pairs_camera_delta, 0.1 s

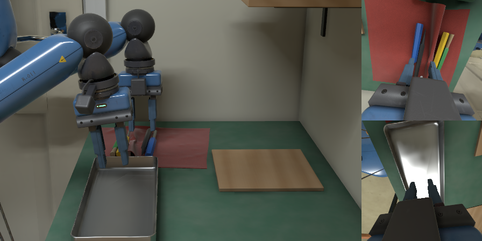R -121 68 995, 14 94 33, 99 -14 0, 30. L -88 10 1265, 3 97 25, -100 2 4, 38. Base. Camera 464, 0 -95 -32

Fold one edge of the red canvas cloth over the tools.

R: position x=-16 y=-14 z=+48 rotation rx=+0.5 ry=-1.1 rz=+0.4 | L: position x=-40 y=-10 z=+21 rotation rx=+2.1 ry=-2.1 rz=-2.3 grip=-5 | base forward=+0 left=+0 turn_left=+0.0
